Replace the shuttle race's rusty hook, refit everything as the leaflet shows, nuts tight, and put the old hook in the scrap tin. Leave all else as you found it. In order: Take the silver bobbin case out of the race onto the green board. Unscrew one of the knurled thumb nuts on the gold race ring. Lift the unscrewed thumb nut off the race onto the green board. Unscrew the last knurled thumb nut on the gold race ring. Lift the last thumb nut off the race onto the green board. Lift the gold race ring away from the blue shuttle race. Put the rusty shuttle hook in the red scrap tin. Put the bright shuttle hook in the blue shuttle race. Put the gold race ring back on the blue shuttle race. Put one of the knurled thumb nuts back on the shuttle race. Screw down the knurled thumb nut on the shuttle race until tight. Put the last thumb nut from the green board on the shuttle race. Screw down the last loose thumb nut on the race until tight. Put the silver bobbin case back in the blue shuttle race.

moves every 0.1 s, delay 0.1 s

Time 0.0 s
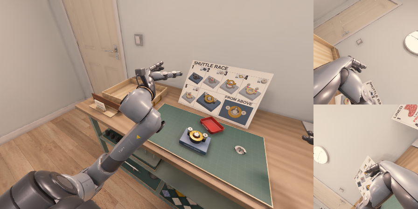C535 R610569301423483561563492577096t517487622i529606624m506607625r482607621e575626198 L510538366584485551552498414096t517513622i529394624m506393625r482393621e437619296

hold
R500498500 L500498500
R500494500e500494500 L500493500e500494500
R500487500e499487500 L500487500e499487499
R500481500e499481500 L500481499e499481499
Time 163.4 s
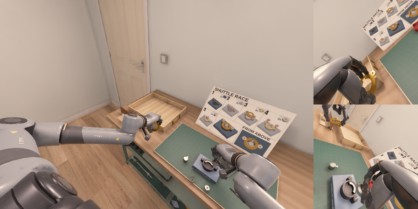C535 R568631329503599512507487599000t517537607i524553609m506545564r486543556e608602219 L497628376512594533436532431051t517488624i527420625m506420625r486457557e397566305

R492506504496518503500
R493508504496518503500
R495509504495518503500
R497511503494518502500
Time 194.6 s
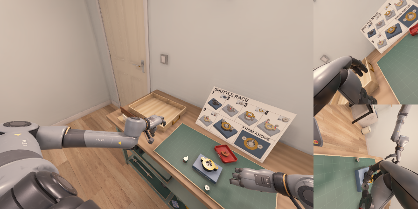C535 R585633313507588547402498518007t517529608i525560609m506544568r487541560e607605204 L501628371514594532436533430069t516496624i527411625m506411625r487460567e398570306

R480489524483503504500
R480495523483503504500
R480496523483503504500
R480498523483503503500
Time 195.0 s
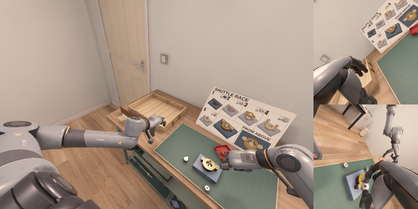C535 R576629321503597523403498523007t517529608i525560609m506544568r487542560e607602224 L501628371514594532436533430069t516496624i527411625m506411625r487460567e398570305

R480500523484502503500
R480501523484502503500
R481503523483503502500t501502499i500497499r500500501
R481505523483503502500t501504499i500496499m500500499
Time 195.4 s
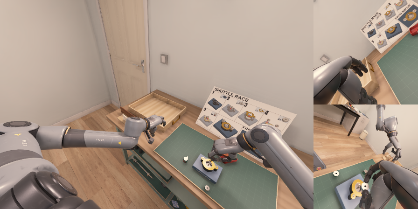C535 R567629330500600498404500527007t517529608i525560609m506544568r487542560e602597244 L501628371514594532436533430069t516496624i527411625m506411625r487460567e398570305

R481508523484503502500r500500499
R484514519487503501500t501505498i500495498m500500498
R488519514490504500500
R494519507495503500500m500500498r500501499
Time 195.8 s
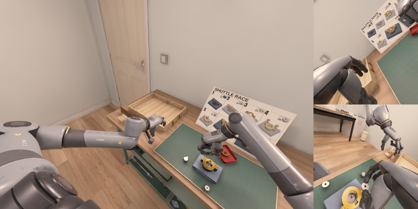C535 R559634338497597475405505530007t517529608i525560609m506544567r487542559e592593258 L501628371514594532436533430069t516496624i527411625m506411625r487460567e398570305

R498516502r500501499
R501509499501501500500t501503499i500496498
R501503499t501502499i500497498m500500501r500499500
Rm500500502r500499501
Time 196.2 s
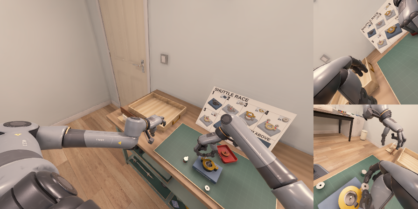C535 R557639339496596472406506532007t517529608i525560609m506544565r487542558e590594259 L501628371514594532436533430069t516496624i527411625m506411625r487460567e398570306

Rt501503499i500497499r500499502
R500500500m500500502
R500501500500500501500
R499502501499500503500
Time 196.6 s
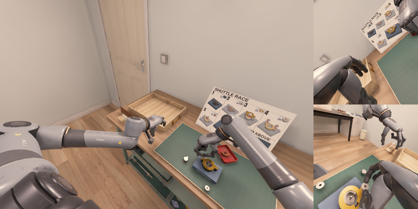C535 R558640339496596472406506533007t517529608i525560609m506544568r487541560e591594259 L501628371514594532436533430069t516496624i527411625m506411625r487460567e398570305

R499502501499500504500
R500502501499501504500
R500503500
R500503500
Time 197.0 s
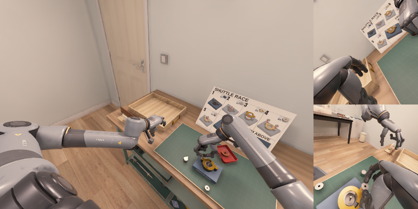C535 R557641339491595471406501533007t517529608i525560609m506544568r487541560e589594260 L501628371514594532436533430069t516496624i527411625m506411625r487460567e398570305

R500503499
R500503500
R500503500
R500503500
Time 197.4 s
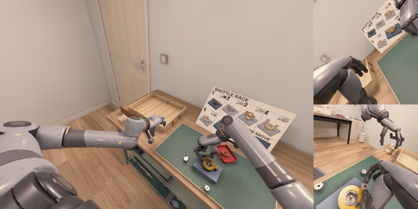C535 R557642339491595471406501533007t517529608i525560609m506544568r487541560e589594260 L501628371514594532436533430069t516496624i527411625m506411625r487460567e398570306

hold
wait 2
Rt500501499i500498499
R500501500499501499500t499500500i500499500
Rt500499500i500501500
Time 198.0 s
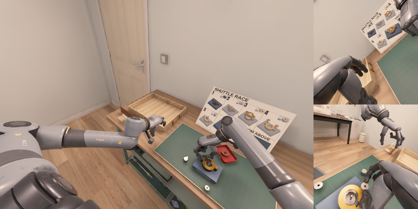C535 R557642339491595471406501533007t518529607i525560609m506544568r487541560e589594260 L501628371514594532436533430069t516496624i527411625m506411625r487460567e398570306

R500500500500501500500t500498500i500502500
R500496502t500497500i500503500
R501491503501500500500t500497500i500503500
R501486501505499498500t500494500i501508500m500500503r500499502
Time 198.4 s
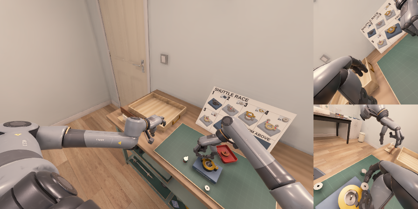C535 R557641340491595471406501535011t517526608i525562609m506544568r487541560e589594260 L501628371514594532436533430069t516496624i527411625m506411625r487460567e398570305

R500485497510499497500t500497500m500500504r500499504
R500486494513499496500m500500505r500499505
R500488493514499496500m500500504r500500504
R499489494513499496500
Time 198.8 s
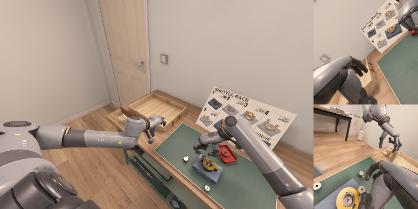C535 R558635339497599488406501534018t517523608i526569609m506544573r487540565e595597252 L501628371514594532436533430069t516496624i527411625m506411625r487460567e398570306

R499491495512499496500
R499494497508499497500r500500501
hold
hold
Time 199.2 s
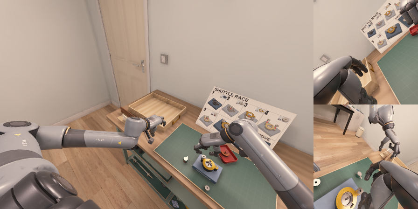C535 R558632338501600500406501533018t517523608i526570609m506544574r487540566e598599247 L501628371514594532436533430069t516496624i527411625m506411625r487460567e398570306

hold
R500500500t500500501i500501502m500500501
Rt500495508i501509510m500501512
Rt499482515i502522516m500510532
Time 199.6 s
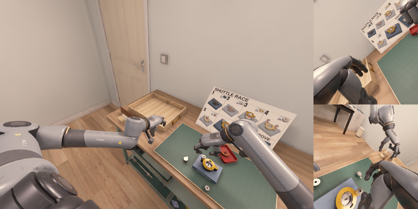C535 R558632338501600500406501533018t517522608i526571611m506544575r487540567e598599247 L501628371514594532436533430069t516496624i527411625m506411625r487460567e398570305

Rt500472514i502529512m500538546
Rt500471506i502523504m500560536
Rm500546518
Rt500491498i501506498m500528502
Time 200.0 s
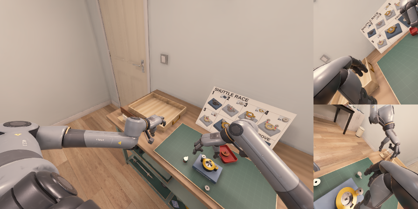C535 R558632338501600500406501533092t517491623i529602625m506596625r487540567e598599247 L501628371514594532436533430069t516496624i527411625m506411625r487460567e398570305

Rm500511499
hold
hold
R500503500t500511502i499490502m500494500
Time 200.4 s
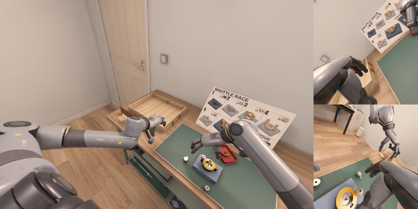C535 R558632338501600500406500533096t516487622i529606623m506606624r487540567e598599247 L501628371514594532436533430069t516496624i527411625m506411625r487460567e398570306

R501507499500501501500i498485502m500488500
R501509499t500511501i499485501m500488500
R501508499t500511500i499489500m500488500
R500508499t500510500i499490500m500488500
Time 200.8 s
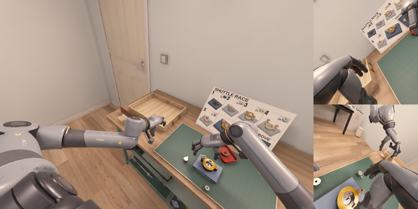C535 R558635338500600500406500534077t517499624i528590625m506595624r487540567e597600246 L501628371514594532436533430069t516496624i527411625m506411625r487460567e398570306

R500508500t500511500i499489500m500488500
R500508500t500512500i499489500m500488500
R500507500t500511500i499489500m500488500
R500505499t500510500i499495500m500489500
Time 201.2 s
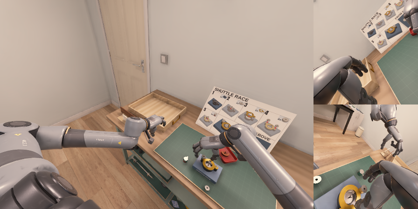C535 R558638338500600500406500534049t517513624i526577625m506580625r487540567e597601245 L501628371514594532436533430069t516496624i527411625m506411625r487460567e398570305

Rt500509500i499493500m500494500
R500500500500499500500t500510500i499490500m500492500
R500499500500498500500t500510500i499489500m500489500
Rt500510500i499493500m500495500
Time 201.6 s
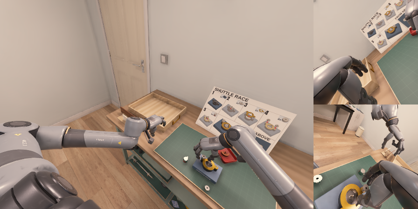C535 R558639338500600500405500533027t517524624i525567625m506569625r487540567e597601246 L501628371514594532436533430069t516496624i527411625m506411625r487460567e398570306

Rt500504500i500496500m500495500
R501500500i500498499
Rt501506498i500495499m500495499r500500499
Rt501512496i499492497m500493497r500500497
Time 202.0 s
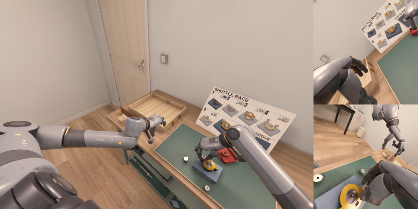C535 R558639338500600500405500532012t517532623i525560625m506561624r487540565e597601246 L501628371514594532436533430069t516496624i527411625m506411625r487460567e398570305

Rt501509497i499493498m500495498
Rm500495498r500500497
Rt501507498r500500497
R500500500500502500500t501508498r500500497
R500500500500513500500r500500497
R500500500500525500500r500500497
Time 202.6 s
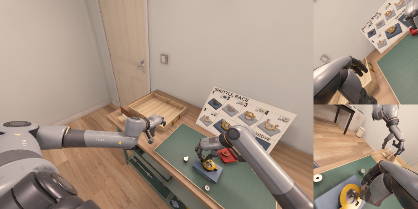C535 R558639338500600500408500539012t517532623i525560624m506561624r487540561e597602244 L501628371514594532436533430069t516496624i527411625m506411625r487460567e398570305

R500500500500531500500
R499500500500532500500r500501497
R499500500500532500500t501509498
R499500500500531500500t501510497i499494498
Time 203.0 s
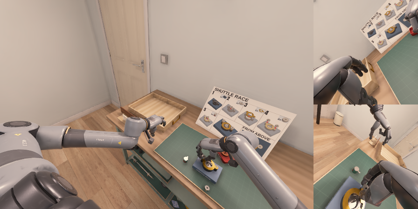C535 R558639338499600500432500573012t517532623i525560624m506561624r487541558e596608235 L501628371514594532436533430069t516496624i527411625m506411625r487460567e398570306

R499500500500531500500r500501499
R499500500500532499500t501509498r500502499
R499500500500532499500t501508498m500496499
R499500500500532499500i500495499
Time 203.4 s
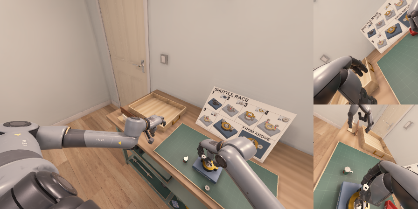C535 R558639338499600500479500598012t516532623i525560624m506561624r486543556e590615231 L501628371514594532436533430069t516496624i527411625m506411625r487460567e398570306

R499500500500532499500t501507498
R499500500500532500500m500497499
R499500500500532500500t501505499i500496499
R500500500500532499500t501504499i500497499m500498499r500499502
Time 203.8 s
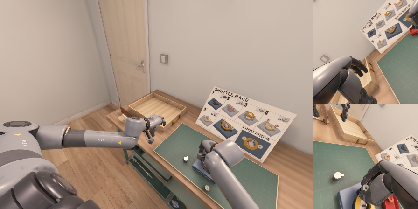C535 R558639338499600500521500598013t516531623i525560625m506561625r486543556e580620232 L501628371514594532436533430069t516496624i527411625m506411625r487460567e398570305

R500500500499532499500t501502499i500498499r500499503e484501514
R500501500499532499500r500498504e497493519
R500501500499532499500m500498499r500499503e505487523
R501500500500530500500t501503500e505485524
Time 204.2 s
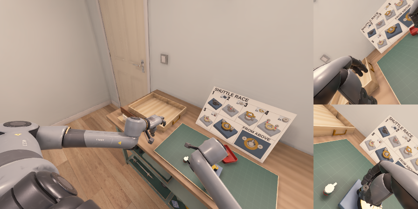C535 R558640338500600500564500577014t516531623i525560625m506562625r487542560e577618240 L501628371514594532436533430069t516496624i527411625m506411625r487460567e398570305

R501500500500520500500t500501500i500499500m500499500r500501499
Rt499500500i500501500m500501500r500501498
R500499499499498500500t500499500i500502500m500502500
R500499499499491500500t500498500i500503500m500502500e510498497
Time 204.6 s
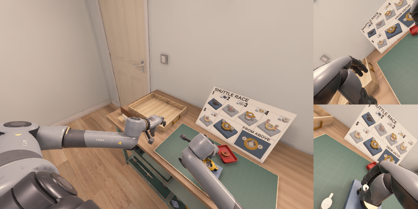C535 R558640338500600500579500561016t516530623i525561625m506563625r487542559e577616243 L501629371514594532436533430069t516496624i527411625m506411625r487460567e398570305

R501500499500481500500t500497500i500503500m500503500
R500500499500471501500t500494500i501507500m500506500r500499501
R499500499500466501500i501507500m500506500r500499504
R500499499500466501500t501497500r500499505
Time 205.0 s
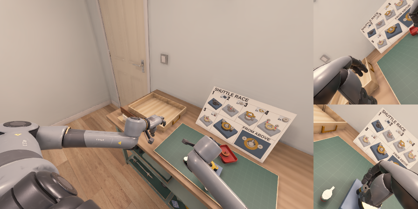C535 R558639338500600499551501586027t516525623i525568625m506568625r487541560e586614238 L501628371514594532436533430069t516496624i527411625m506411625r487460567e398570306

R500500499500466501500t501499500r500499505e527489485
R500500499501465501500t501499500r500499504
R501499499501465501500
R501499499500466501500r500500502
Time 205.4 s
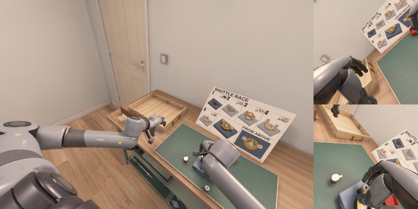C535 R558640338500600500509500600030t517524623i526570625m506570625r487540565e597609233 L501628371514594532436533430069t516496624i527411625m506411625r487460567e398570305

R501499500500466501500
R501499500501465501500
R501499500501465501500
R501499500500466501500
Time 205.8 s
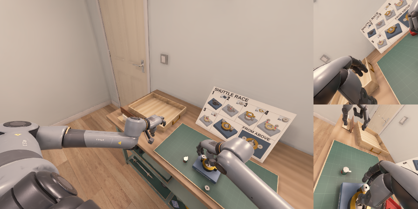C535 R558639338500600500458500591030t517523623i526570625m506570625r487540567e605601234 L501628371514594532436533430069t516496624i527411625m506411625r487460567e398570305

R501499501500466501500
R501499501500466501500
R501499501500466501500
R501499501500466501500
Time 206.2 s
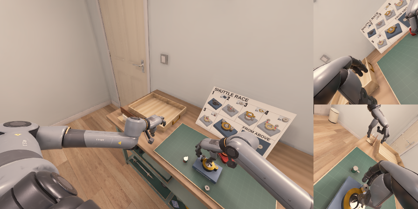C535 R558639338500600500416500554031t517523623i526570625m506570625r487540567e606593241 L501628371514594532436533430069t516496624i527411625m506411625r487460567e398570306

R501499501500466500500
R500499500500466500500
R500499500500465500500
R500499501500466500500
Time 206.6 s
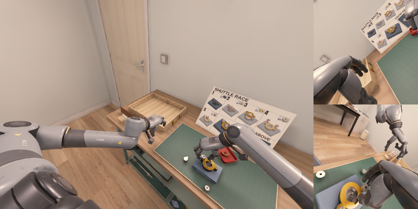C535 R558639338500600500401500512031t517523623i526570625m506570625r487540567e601589253 L501628371514594532436533430069t516496624i527411625m506411625r487460567e398570306

R500499501499466500500
R500500501499466500500
R501500501500466500500
R501500500501466499500
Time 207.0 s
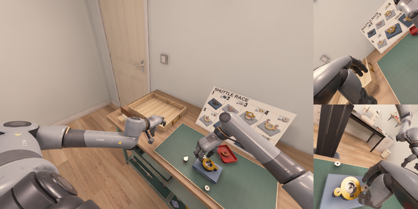C535 R558639338499600500408499461031t517523623i526570625m506570625r487540567e591583265 L501628371514594532436533430069t516496624i527411625m506411625r487460567e398570305

R500499500501465499500
R500499500500467499500t500502500i500497500m500497500e472482523
R500499501500479499500t500508500i499492500m500491500
R501500501500491499500t500503500i500498500m500498500e493490506
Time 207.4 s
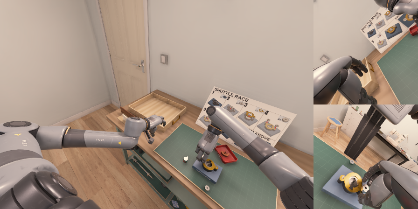C535 R558639338499600500438500422025t517526623i525567625m506567625r487540567e581577274 L501629371514594532436533430069t516496624i527411625m506411625r487460567e398570305

Rt501517496i499492498m500492497r500500498
Rt500502500i500496500m500496500r500499500
Rt500501500r500500501
Rt500501500i500499500m500498499r500500501
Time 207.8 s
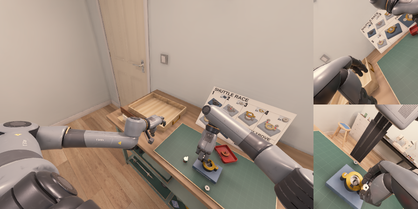C535 R558639338500600500439500420015t517532623i525562625m506563625r487540566e580576275 L501628371514594532436533430069t516496624i527411625m506411625r487460567e398570306

R500500500500503500500t502520493i499492497m500491495r500501498
R500501500500515500500t504534484i499485493m500484491r500500497
R500501500500527500500t505537480i499483492m500482490r500500497
R500500499500534500500t505535482i499483493m500482491r500500497
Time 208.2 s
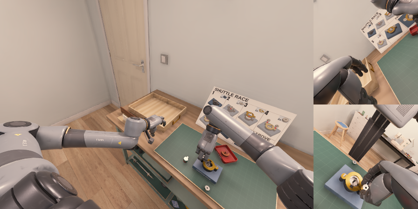C535 R558639338500600500424500435010t517535622i525560623m506562623r487540564e586578271 L501628371514594532436533430069t516496624i527411625m506411625r487460567e398570305

R499500499500535501500t503527488i499486495m500485494r500500497
R499500500500535501500r500500497e530510472
R499500500500535500500t504529486m500484493r500500497
R499501500500535500500t504531485i499485494m500483492
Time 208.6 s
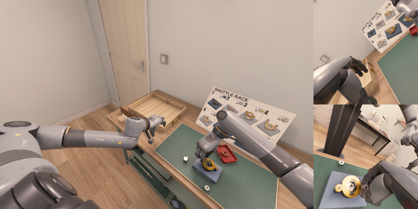C535 R558639338500600500402500481010t517535622i525560624m506562624r487541560e598582260 L501628371514594532436533430069t516496624i527411625m506411625r487460567e398570306

R499501500500535500500t504530485r500501497
R500501500500535500500t504528487i499486495m500485493
R500501500500535500500t503527488i499487495
R500501501500535500500t503526488r500501499e515503473
